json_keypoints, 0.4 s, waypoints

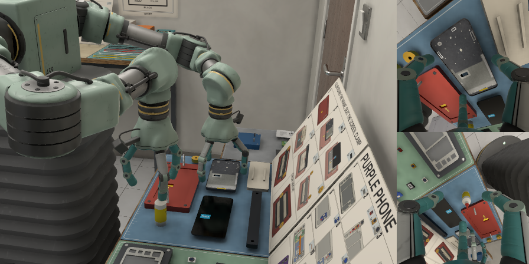R 395 -190 122, 0 1 -100, -50 87 0, 82, tips 0 -50 147, 42 24 147, -42 24 147. L 495 71 31, 0 0 -100, 100 1 0, 118, tips 0 67 146, 58 -34 146, -58 -33 146. Base. Camera 610 -965 583, -15 91 -40, 99 17 2
{"right": {"points": [394.4, -190.3, 242.1, 419.9, -233.8, 121.8, 369.2, -145.3, 122.3], "thumb": [0.0, -49.5, 146.7], "index": [42.2, 24.3, 146.8], "middle": [-42.2, 24.3, 146.8]}, "left": {"points": [495.1, 70.4, 150.9, 564.0, 71.6, 30.8, 425.8, 69.8, 31.1], "thumb": [0.0, 67.3, 146.4], "index": [58.1, -33.8, 146.5], "middle": [-57.9, -33.2, 146.3]}, "base": [0.0, 0.0, 0.000]}

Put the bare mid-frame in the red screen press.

{"right": {"points": [394.4, -190.4, 242.1, 420.1, -234.1, 121.8, 369.1, -145.2, 122.3], "thumb": [0.0, -49.8, 146.7], "index": [42.6, 24.4, 146.8], "middle": [-42.6, 24.4, 146.8]}, "left": {"points": [495.1, 70.8, 139.1, 564.4, 71.8, 19.2, 426.0, 70.2, 19.1], "thumb": [0.0, 67.6, 146.2], "index": [58.7, -33.6, 146.1], "middle": [-57.7, -33.4, 146.1]}, "base": [0.0, -0.1, -0.001]}
